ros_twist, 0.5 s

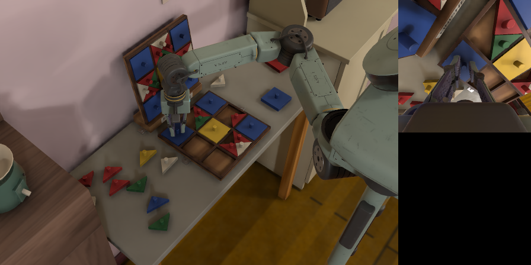R 704 90 44, 0 0 -100, -74 -67 0, 18. Base. Camera 56 736 1133, 41 -48 -77, -77 -64 -1

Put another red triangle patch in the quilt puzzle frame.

twist: {linear: {x: 0.003, y: 0.048, z: 0.047}, angular: {x: 0.00, y: 0.00, z: 0.03}}
gripper: {position: 0.030}
cmd_vel: {linear: {x: 0.000, y: 0.000}, angular: {z: 0.000}}
